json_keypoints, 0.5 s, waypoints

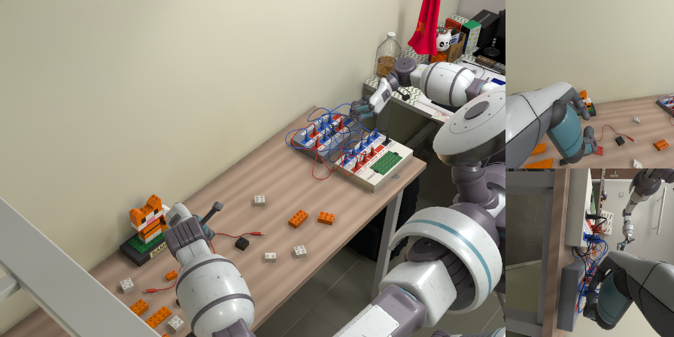R 774 -474 70, 73 48 -48, -50 86 10, 0, tips 24 45 133, 27 70 136, 9 56 79. L 638 399 277, 0 -58 -82, -100 0 0, 6, tips 24 -40 133, 26 -77 135, 9 -55 93. Camera -244 1157 1560, 50 -54 -68, -74 -67 -1
{"right": {"points": [686.5, -531.6, 128.1, 779.2, -482.2, 69.3, 769.2, -465.0, 71.3], "thumb": [23.7, 45.0, 133.3], "index": [27.1, 69.6, 135.7], "middle": [8.9, 55.8, 78.6]}, "left": {"points": [638.2, 468.2, 374.6, 625.4, 399.0, 276.7, 651.1, 398.8, 276.8], "thumb": [23.9, -39.7, 133.0], "index": [26.3, -77.0, 135.1], "middle": [8.9, -54.6, 92.8]}}

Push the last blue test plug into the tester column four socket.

{"right": {"points": [687.7, -559.2, 127.5, 780.6, -510.8, 68.1, 770.7, -493.6, 70.0], "thumb": [24.7, 51.9, 130.3], "index": [28.1, 62.6, 131.8], "middle": [8.9, 55.3, 79.0]}, "left": {"points": [638.4, 467.7, 374.4, 625.3, 398.4, 276.4, 651.4, 398.3, 276.5], "thumb": [23.6, -39.8, 132.9], "index": [26.0, -77.5, 135.9], "middle": [8.8, -54.6, 92.9]}}
